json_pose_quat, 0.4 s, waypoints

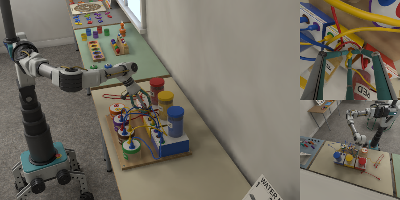R 594 -468 121, 39 -25 -89, 19 96 -20, 12, tips 0 -11 197, 11 6 198, -12 6 198. Base. Camera -43 -1940 1224, 34 77 -54, 91 -42 -3
{"arm": {"position": [0.594, -0.468, 0.121], "rotation": [0.209, 0.071, 0.968, -0.116], "gripper": 0.012, "thumb": [0.000, -0.011, 0.197], "index": [0.011, 0.006, 0.198], "middle": [-0.012, 0.006, 0.198]}, "base": [0.000, 0.000, 0.000]}

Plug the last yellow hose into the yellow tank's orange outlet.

{"arm": {"position": [0.594, -0.468, 0.113], "rotation": [0.211, 0.068, 0.968, -0.120], "gripper": 0.025, "thumb": [0.000, 0.012, 0.188], "index": [-0.018, -0.010, 0.183], "middle": [0.019, -0.011, 0.183]}, "base": [0.000, -0.001, 0.000]}
